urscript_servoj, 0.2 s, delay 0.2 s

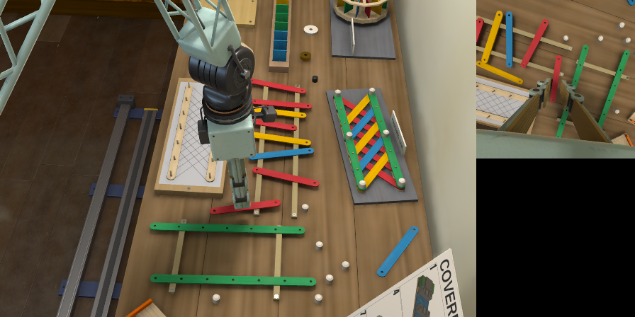R joints -48 37 122 -11 17 50, 485 483 59, 9 2 -100, 16 -99 0, 28. Torso joints 154. Camera 554 -377 1079, -6 68 -73, 100 8 0
servoj([-0.8435, 0.6540, 2.1287, -0.1977, 0.2903, 0.8665])
rq_move(215)
set_torso([0.154])

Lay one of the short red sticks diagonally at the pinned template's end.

servoj([-0.8429, 0.6867, 2.1269, -0.2231, 0.2603, 0.8914])
